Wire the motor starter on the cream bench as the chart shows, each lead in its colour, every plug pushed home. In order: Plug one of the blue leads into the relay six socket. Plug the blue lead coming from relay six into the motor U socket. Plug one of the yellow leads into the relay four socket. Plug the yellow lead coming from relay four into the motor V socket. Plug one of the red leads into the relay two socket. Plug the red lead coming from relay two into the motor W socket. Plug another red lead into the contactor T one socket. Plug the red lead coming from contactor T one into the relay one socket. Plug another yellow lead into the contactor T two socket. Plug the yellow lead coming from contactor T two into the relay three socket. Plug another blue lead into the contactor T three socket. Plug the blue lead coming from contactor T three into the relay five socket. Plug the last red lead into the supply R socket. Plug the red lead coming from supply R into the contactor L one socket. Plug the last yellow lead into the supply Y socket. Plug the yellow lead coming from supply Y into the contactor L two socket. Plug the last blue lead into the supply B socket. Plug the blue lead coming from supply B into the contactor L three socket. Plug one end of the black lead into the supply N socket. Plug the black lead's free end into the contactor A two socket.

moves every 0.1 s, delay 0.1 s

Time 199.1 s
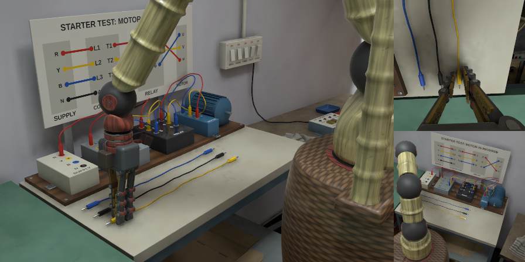C521 R456630470496600494574500432019e521477463

hold
hold
hold
hold
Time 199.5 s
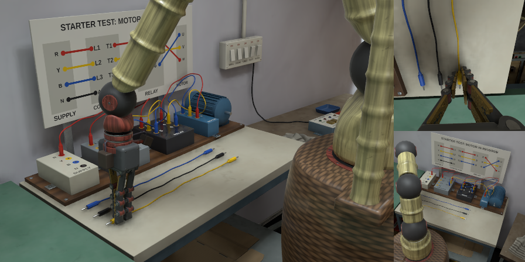C521 R456631470496600494573499432011e521477463

hold
hold
R501486500
R501472501501498499500
R499458502505493496500
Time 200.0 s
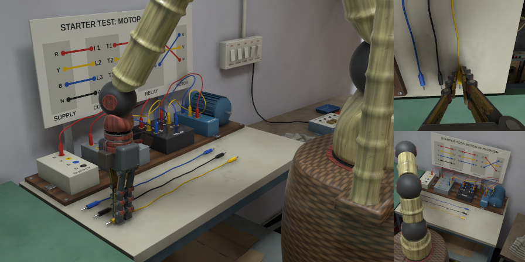C521 R456629470495600494573500432011e522476463

R497455505510487491500
R490458512514482489500
R485467518516479488500
R483476522518476489500
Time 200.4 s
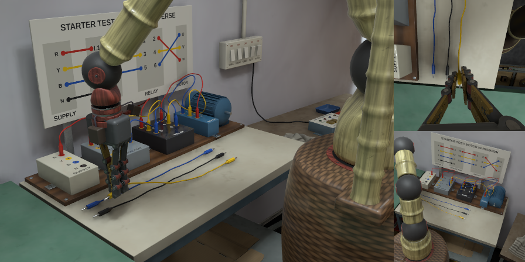C521 R454612472505600506584499446011e525469459

R483481522520475491500
R484485521522475493500
R485486521523476495500
R486489521524476497500
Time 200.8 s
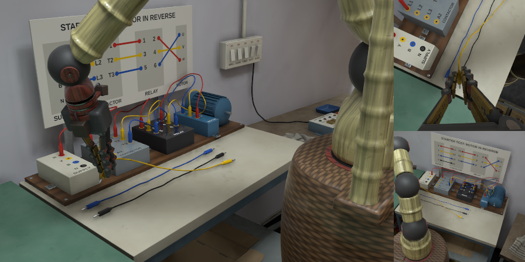C521 R446604481511593535597497477011e519471453

R486490522524476500500
R486492522525477502500
R485492522526477504500
R484493522526478507500
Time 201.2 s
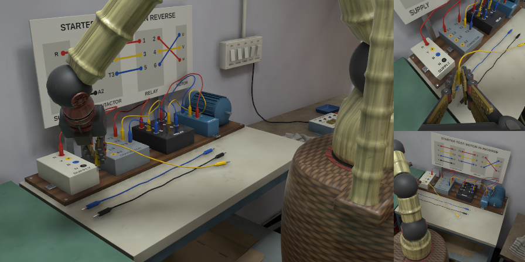C521 R440601491496575566599497510011e518475448

R484494523525479509500
R482495525525480511500
R479495528524482513500
R475497529522483513500
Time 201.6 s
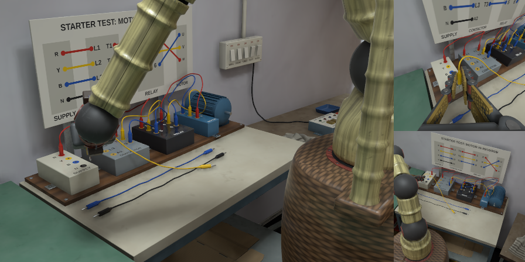C521 R432598501467546583593498538011e519483447

R473499530520482513500
R475502528516482511500
R479504525511484509500
R484506518506489505500
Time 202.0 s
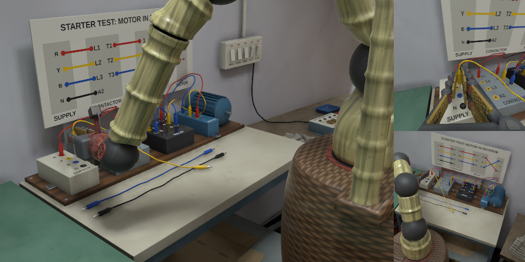C521 R421599514442515580581500558011e515498455

R489509512
R495511506
R499511502
R501506500
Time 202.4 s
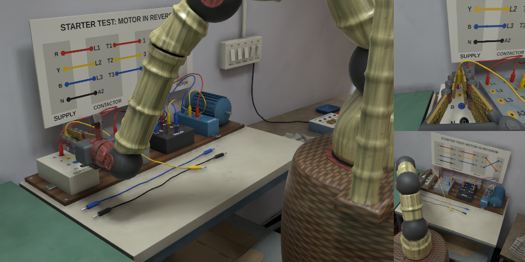C521 R415603520434508575575500566011e512505461

Re488503501
Re489501501
hold
hold
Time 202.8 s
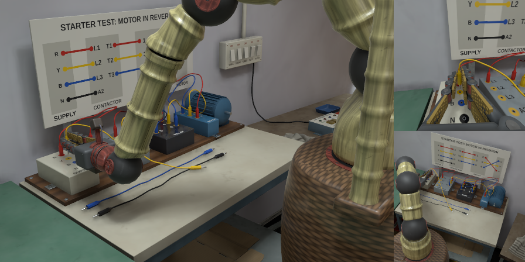C521 R415605520434508575575500566011e510506461

R502499500500500501500
R502501500
R501504500
R501505500
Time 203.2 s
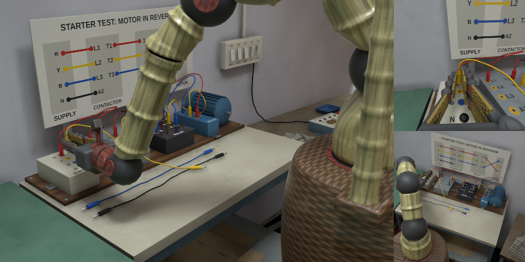C521 R415606520434508575575500566011e510507461

R501505500
R502505500
R502504500
R502503500
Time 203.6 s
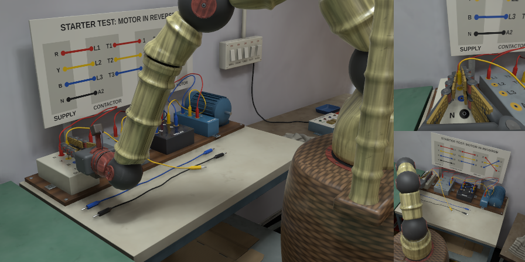C521 R415608520434507575575500566011e509510461

R502503500
hold
hold
R502502499
R503505499
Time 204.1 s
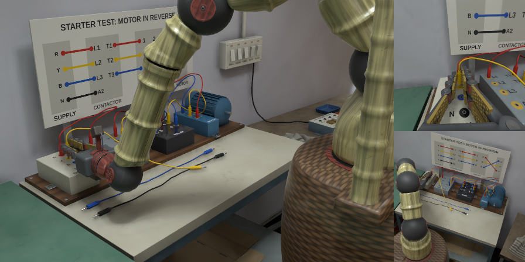C521 R415609520434507575575500566011e509511461

R503507499
R503508499499500498500
R504506499498500498500
R505507499
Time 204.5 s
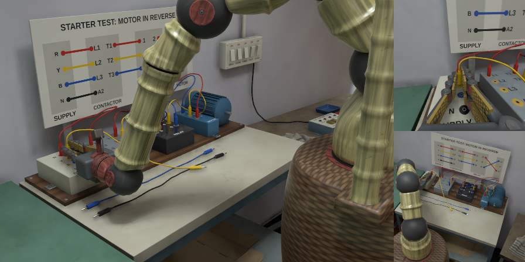C521 R415611520434507575575500566011e508513461

R505509499498499498500
R506511499
R506513498497500497500
R507512498
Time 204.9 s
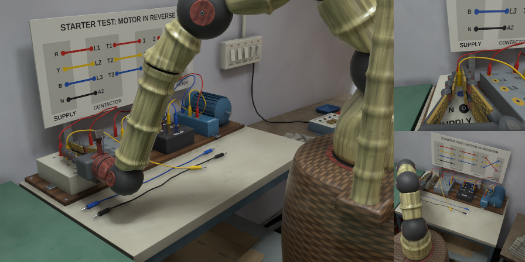C521 R415612520434507575575500566011e508513462

hold
hold
R505506499498500498500
R503502500499500499510
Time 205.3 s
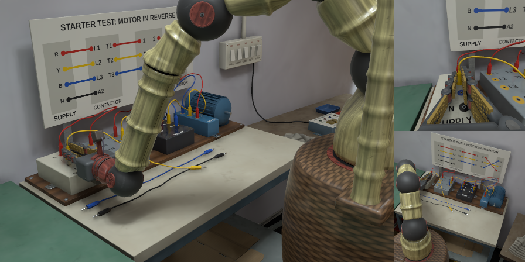C521 R415613520434507575575501566011e507514462

R503501500499500499509
hold
hold
hold
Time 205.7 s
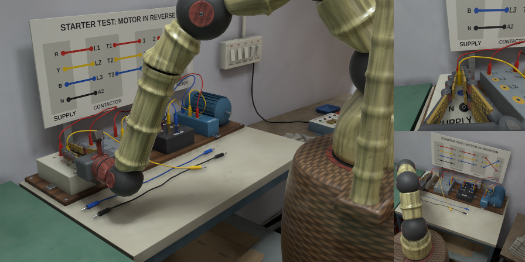C521 R415613520434507575575501566012e508513461

R502498500
hold
hold
R510495491
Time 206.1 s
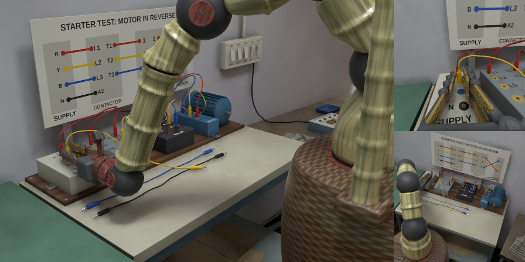C521 R415613520434508575575501566019e508513461

R519490481499501500500
R525479472495504504500
R529471470490509508500
R531469476483516514500
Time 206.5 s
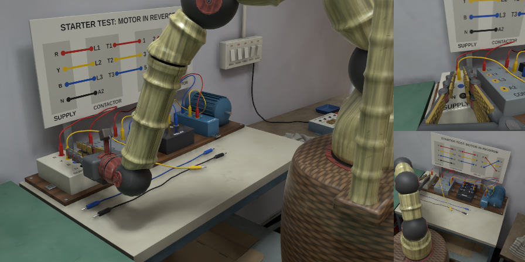C521 R423608511437510577577507563020e511507457

R532471486476521519500
R535479497473522523500
R538487506473522524500
R539494511473523525500
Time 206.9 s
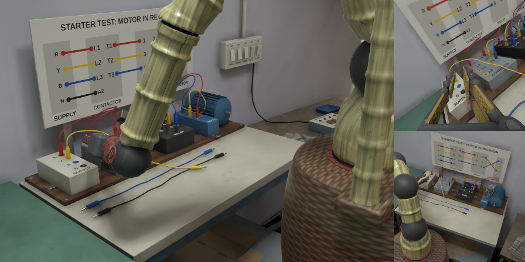C521 R437599506455523586583546531020e519492448

R537495512474525527500
R534498511476528526500
R531499510477531525500
R528499509479533525500
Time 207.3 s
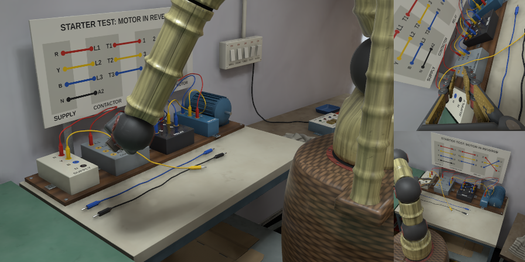C521 R452598511475541588561577482020e527483450

R527500509481534525500
R526500508483536525500
R525500508484537525500
R523500508486538525500
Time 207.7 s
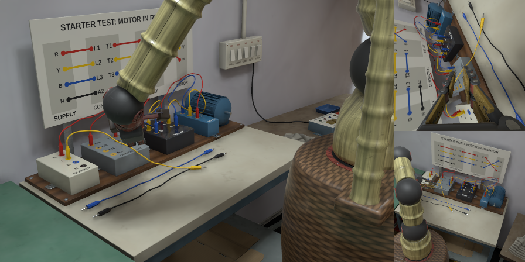C521 R463599514499559581511581442020e531478453

R521500508487539524500
R520500508488540523500
R520499508490540522500
R520500508492541521500
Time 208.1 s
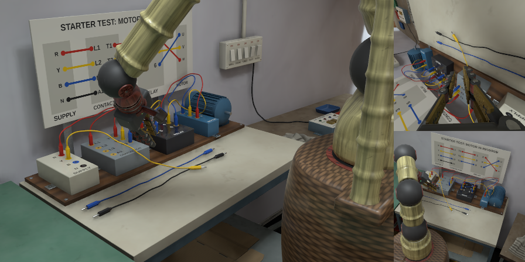C521 R471600518517575564450563440020e534475459

R519500509493541521500
R518500510494542520500
R518500510494542518500
R517501510495542517500
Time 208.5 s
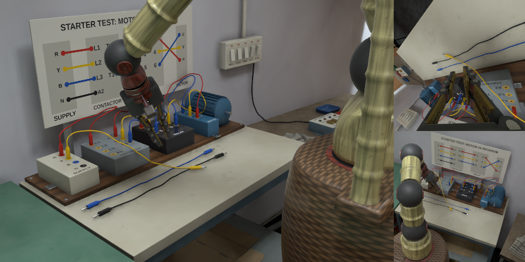C521 R479601521526587543409537480020e537472467

R516501511497543516500
R517501512498544514500
R518502513498543514500
R519504514498543514500
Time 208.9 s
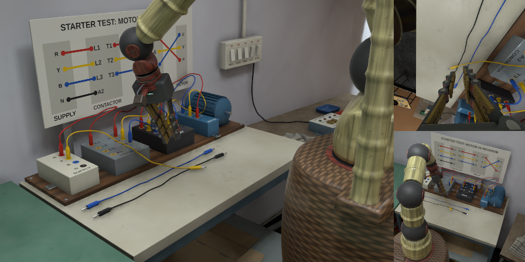C521 R485602526526594522409516539020e541471474

R522505515498543513500
R524508515498542513500
R524513516499541513500
R520520513499538511500
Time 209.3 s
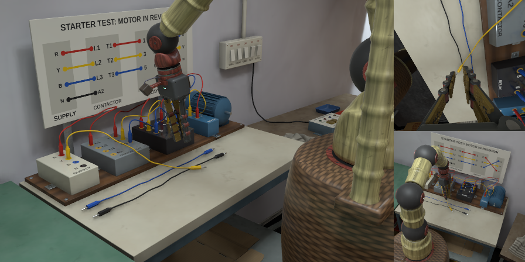C521 R494606533515599506449503586020e549470481

R514527510499532509500
R507530505499519506500
R503528501
R501522500
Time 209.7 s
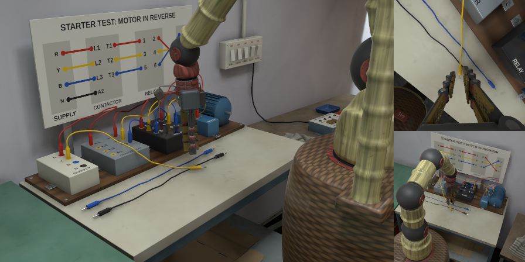C521 R499618536505600500485501599020e552474486

R501516499
R502508499
hold
hold
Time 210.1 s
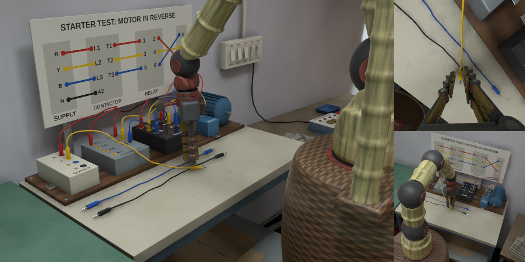C521 R499624536505600500484501599020e549478489

hold
R501502502501503500500
R502506503501505500500
R502508502500504500500
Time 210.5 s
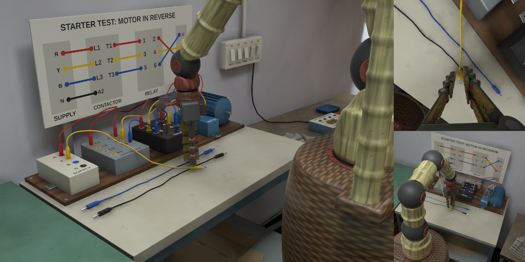C521 R499625536505600501487500599020e549478489

R502508501
R502507500
R502506500
R502504499
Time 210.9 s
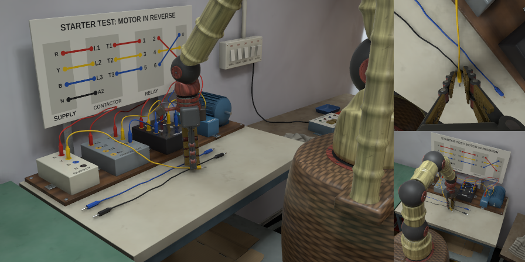C521 R499629537505600501489500599020e548480490

R502502499
R501500500
hold
R501499500500500500480
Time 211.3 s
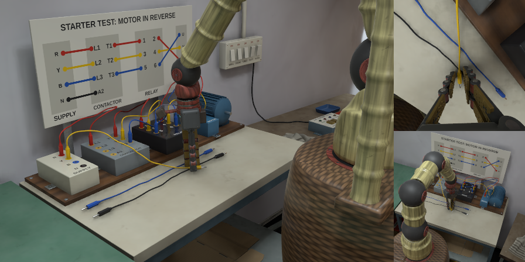C521 R499630537505600501489500599020e548481491

hold
Re501505498
hold
hold
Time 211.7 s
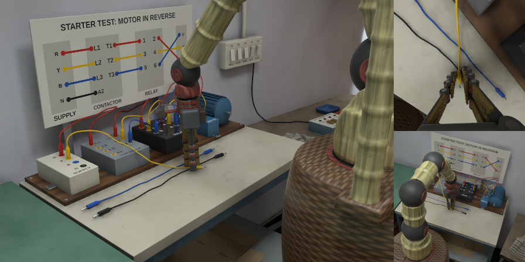C521 R499630537505600501489500599013e548482491

hold
hold
hold
hold
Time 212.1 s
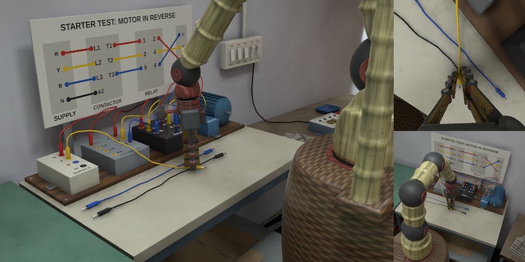C521 R499630537505600501489500599011e548482490

hold
R502484500
R501469500501501502500
R496454498505503508500e524474479
R491451495508506515500e533473469
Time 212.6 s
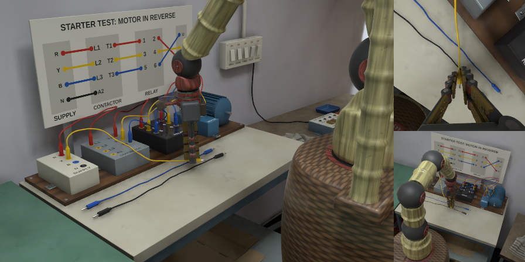C521 R499622537503600502490498600011e550478488

R480457491512506521500
R470468487514504524500
R464479485515500525500
R464485487516497525500
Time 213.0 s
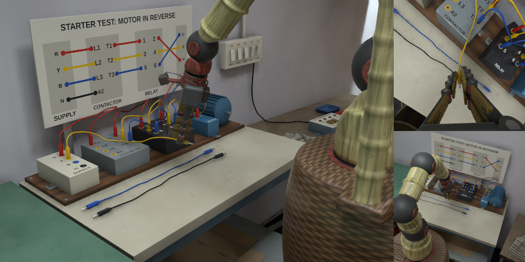C521 R489606532473594522501478597011e565468473

R472491489513497521500
R479494489508498517500
R484495491506500514500
R485496493507500513500
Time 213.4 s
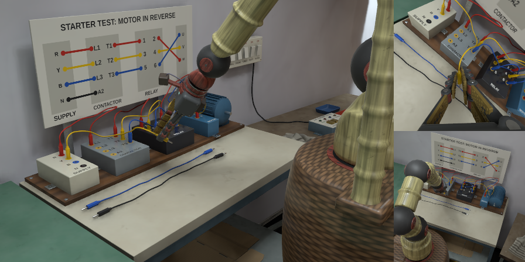C521 R477602528448578535506463593011e573471465

R481496492506504516500
R473495491503511523500
R467493491500516527500
R465493493498517528500
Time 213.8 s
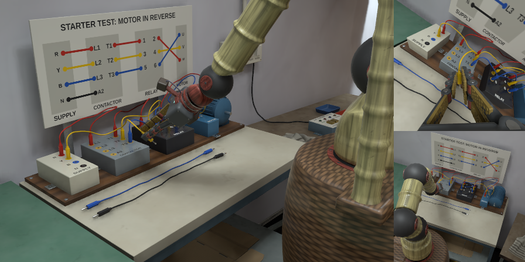C521 R467601525434559546527461588011e572476463

R462493497498517528500
R461495500499518528500
R460496506500518527500
R461497514502518525500
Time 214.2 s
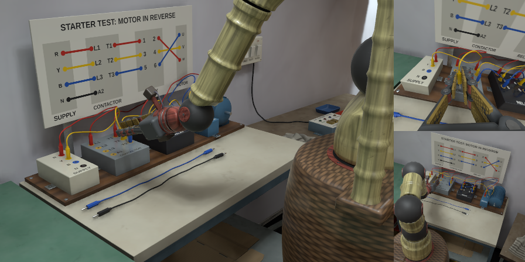C521 R451599524430533563561480577011e556485463

R465499521503516522500
R470502525504512519500
R477505524503507514500
R484508519501503507500
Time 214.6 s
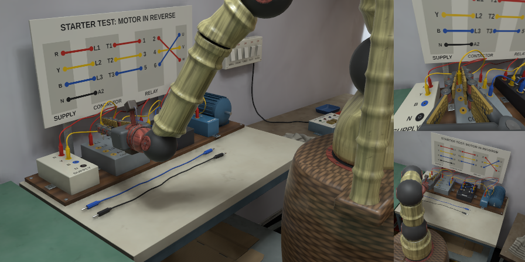C521 R436599534439510578579498562011e538504464

R490510512
R496511505500500501500
R500509501
R501504500
